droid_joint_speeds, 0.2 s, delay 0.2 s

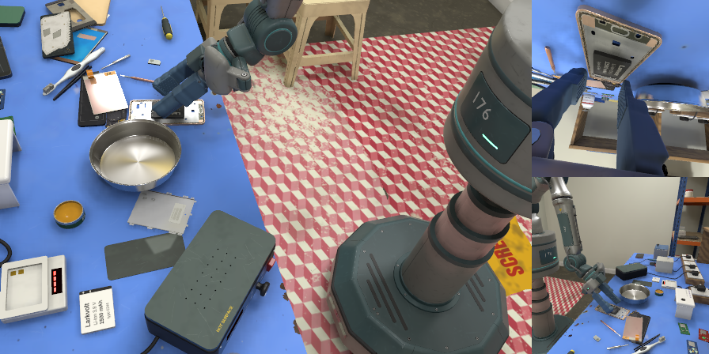R joints 25 67 99 -31 -39 15, 692 -219 35, 77 -1 -64, 8 99 9, 51. Torso joints 264. Camera 744 438 643, -25 -58 -77, -96 28 10

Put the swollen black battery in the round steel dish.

[0.00, 0.06, -0.04, 0.01, -0.02, -0.01, 0.43, 0.000]
